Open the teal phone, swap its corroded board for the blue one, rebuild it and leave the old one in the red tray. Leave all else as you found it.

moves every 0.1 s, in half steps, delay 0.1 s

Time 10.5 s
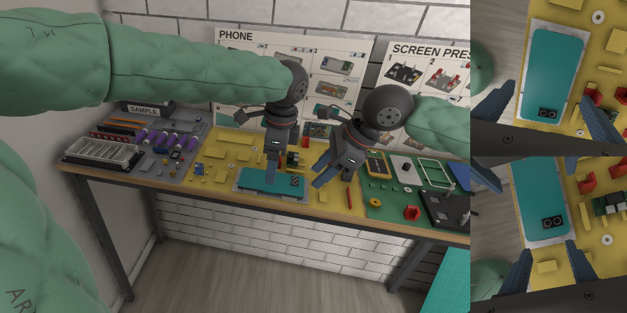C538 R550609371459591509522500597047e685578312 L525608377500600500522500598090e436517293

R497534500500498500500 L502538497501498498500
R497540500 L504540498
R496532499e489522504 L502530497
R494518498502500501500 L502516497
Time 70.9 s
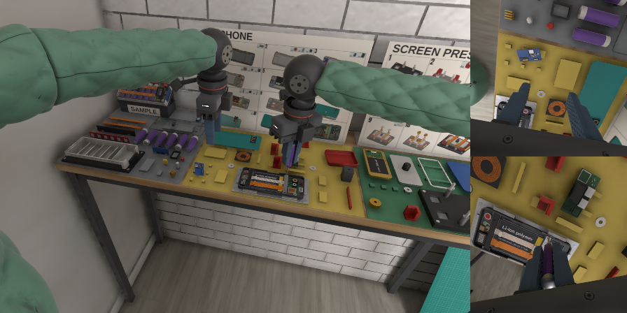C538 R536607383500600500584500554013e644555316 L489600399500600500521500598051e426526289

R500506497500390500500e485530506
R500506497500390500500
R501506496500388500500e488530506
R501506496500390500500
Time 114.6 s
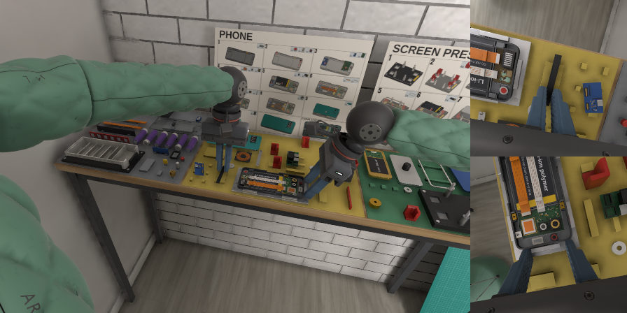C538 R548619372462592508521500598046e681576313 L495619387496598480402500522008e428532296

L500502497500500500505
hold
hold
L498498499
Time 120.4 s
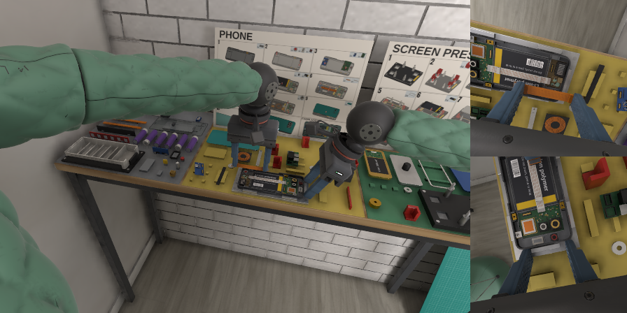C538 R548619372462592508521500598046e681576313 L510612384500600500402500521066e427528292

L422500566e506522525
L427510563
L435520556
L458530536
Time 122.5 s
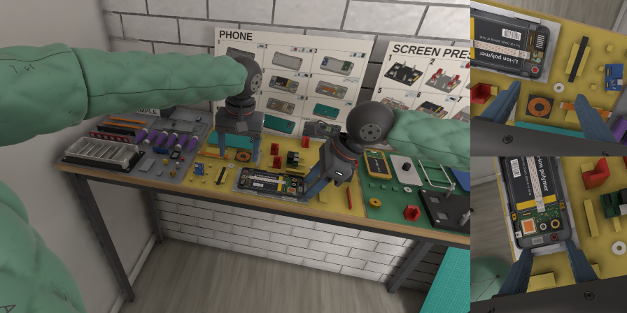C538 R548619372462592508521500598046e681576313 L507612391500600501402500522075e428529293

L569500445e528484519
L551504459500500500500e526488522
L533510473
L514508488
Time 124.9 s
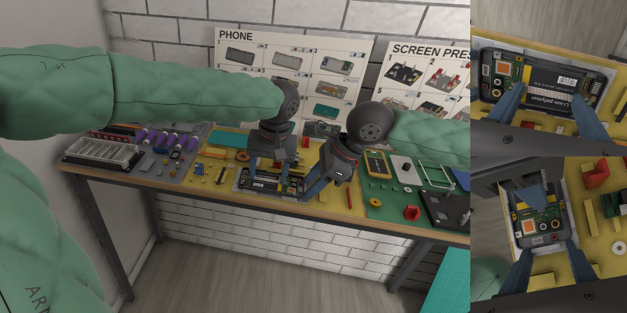C538 R548619372462592508521500598046e681576313 L523618378500600500402500521066e433526297

L497486498
L497486498
L498490499
hold
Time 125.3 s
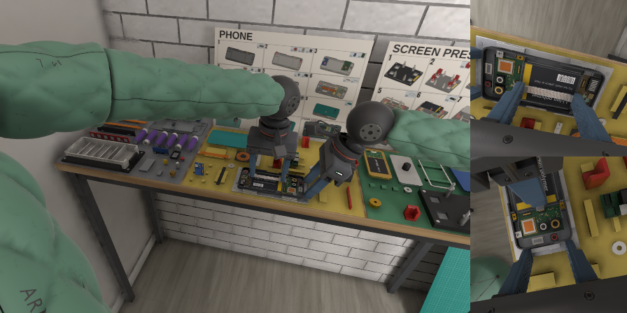C538 R548619372462592508521500598046e681576313 L523616378500600500402500521066e432526296

hold
hold
L489484504
L478472516
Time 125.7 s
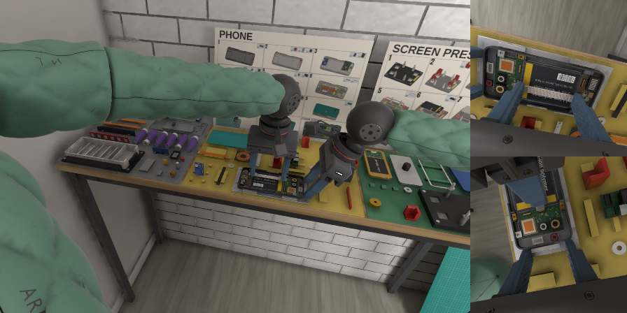C538 R548619372462592508521500598046e681576313 L523615379500600500402500521066e433525296

L456476535
L437490553
L423498565
L421498568
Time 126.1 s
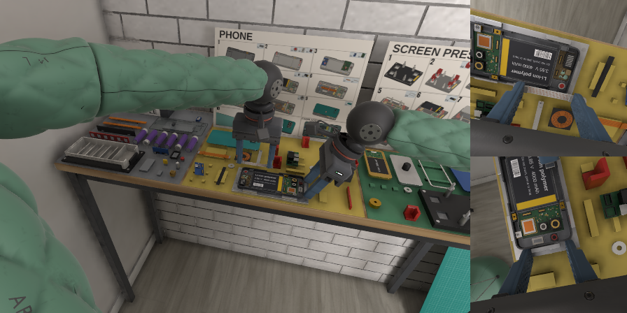C538 R548619372462592508521500598046e681576313 L513612388500600500402500521066e431527295

L418498568
L422500566e508526526
L424510563e513526530
L433522555e516524532
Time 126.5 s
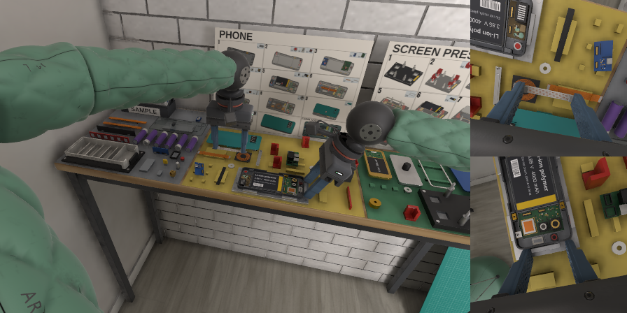C538 R548619372462592508521500598046e681576313 L495613404500600499402500521066e430532297

L458528536
L481530515
L495522504
L498512499500502500510
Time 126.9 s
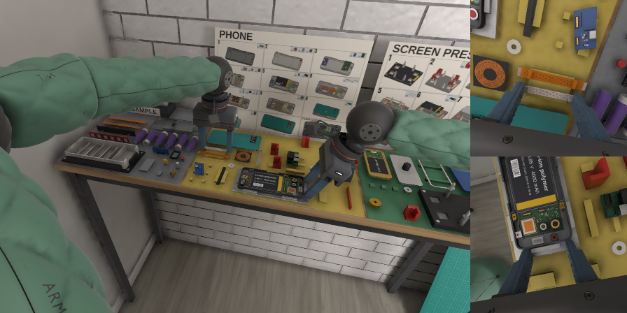C538 R548619372462592508521500598046e681576313 L489619410500600500402500521066e430535300

L500504497500502500509
hold
hold
hold
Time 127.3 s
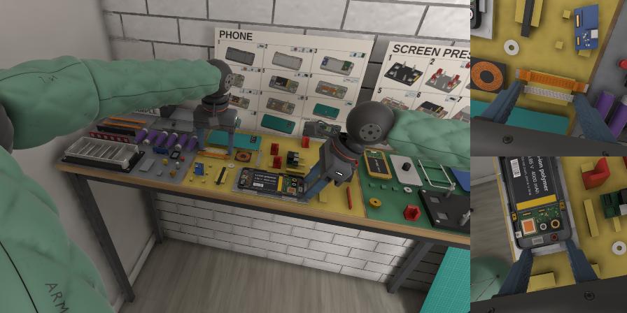C538 R548619372462592508521500598046e681576313 L489620410500600500402500522075e430535300

hold
L500480493
L506462485
L521456459
L536464429500498500460
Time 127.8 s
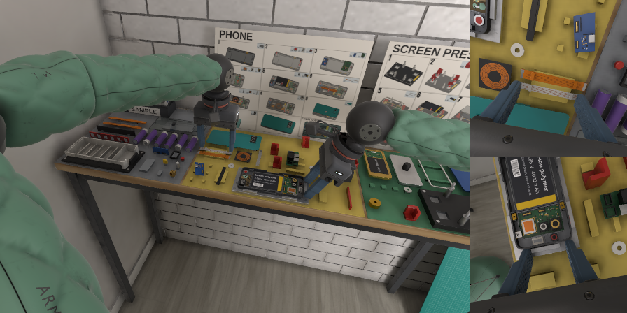C538 R548619372462592508521500598046e681576313 L490615407500600500402500522075e430534299

L545480411500498500460
L550492405498500499460
L550498405498500499462
L548500411
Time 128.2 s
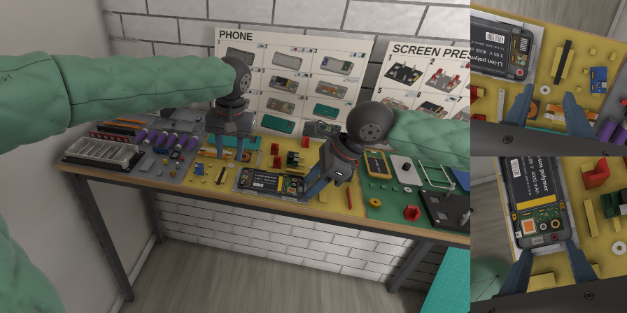C538 R548619372462592508521500598046e681576313 L500611389500600500402500521035e424532290

L535508431
L520516457
L509514479
hold
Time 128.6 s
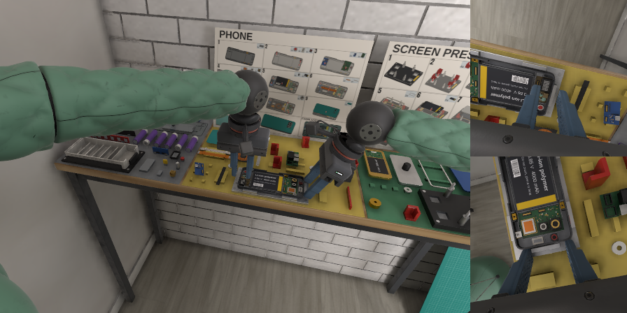C538 R548619372462592508521500598046e681576313 L507614376500600500402500521024e421532286

hold
hold
L498506499e508506516
L498514499
L498518499
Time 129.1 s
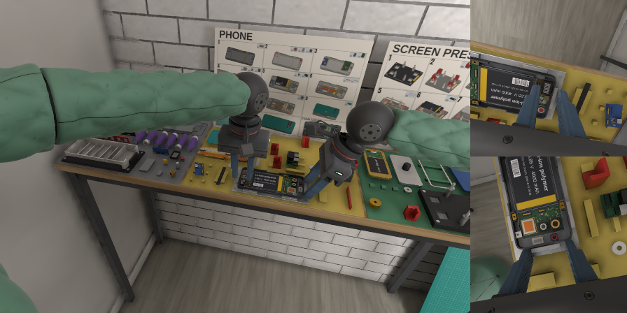C538 R548619372462592508521500598046e681576313 L507615376500600500402500521024e420533287

L500514497
L500510497
L497506498
L496504499
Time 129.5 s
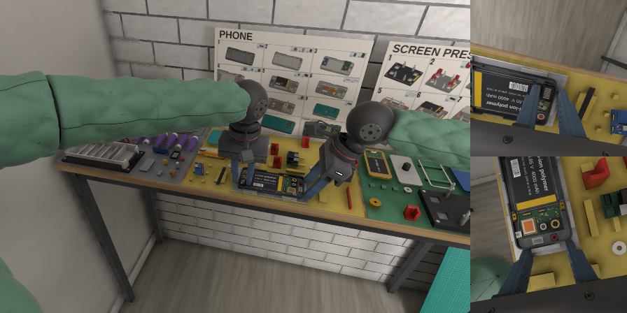C538 R548619372462592508521500598046e681576313 L507618376500600500402500521024e421534287

L496502499500500500497
L493502500
L490502500
L490500500
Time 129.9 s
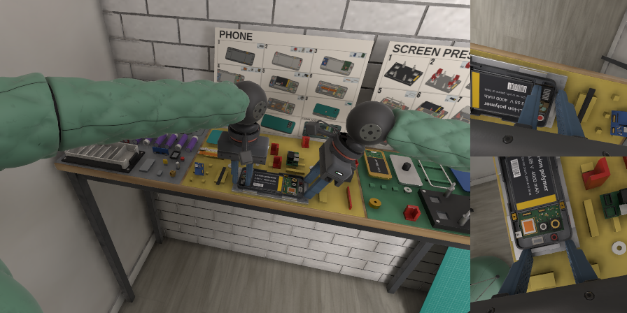C538 R548619372462592508521500598046e681576313 L507619376500600500402500521022e420534287

L490500500502500501500
L492498501503500510500
L493494500504500515500
L496494499504500521500
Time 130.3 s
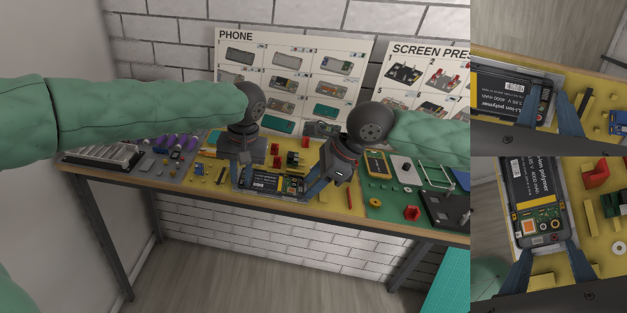C538 R548619372462592508522500598046e681576313 L506619376498600500402498521023e421533287

L496492499504500521500
L496492499504500518500
L496494499504498515496
L496498499
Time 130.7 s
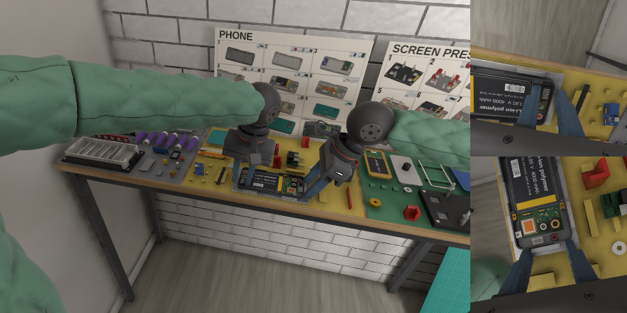C538 R548619372462592508521500598046e681576313 L506618376486599503403485521022e426527289

L498498499502500501500
L497498498498500493496
L496498499498500489496
L494498501499500492496
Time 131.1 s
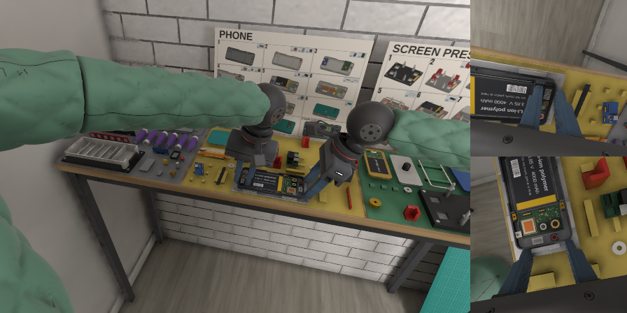C538 R548619372462592508521500598046e681576313 L507618376485599503403484521017e427526290

L493498500
L493498500500500500496
hold
L493500500500500503496
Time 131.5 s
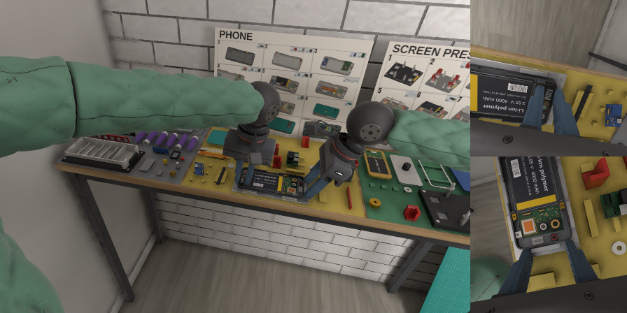C538 R548619372462592508521500598046e681576313 L507618376489599502403489521014e425528289

hold
L496498499500500500500
L498498499499500494500
L500494497499500492500
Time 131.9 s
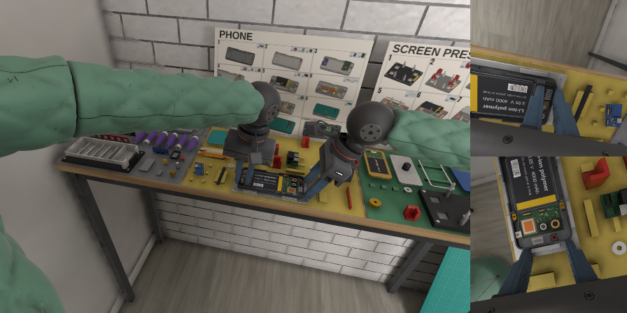C538 R548619372462592508521500598046e681576313 L507618376489599502403489521014e425528289

L500492497498500489500
L498488499497500488500
L498484499498500489500
L498486499499500492500
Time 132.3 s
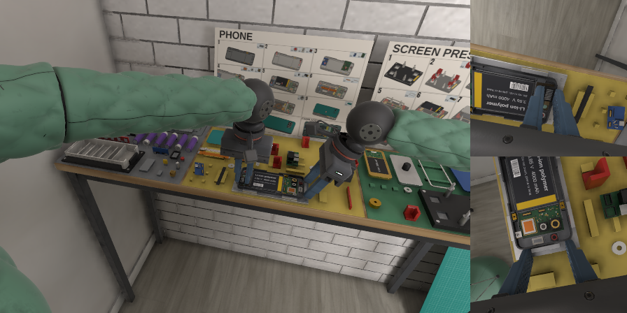C538 R548619372462592508521500598046e681576313 L507617376496600500402496521014e422531287

hold
hold
hold
L502482504
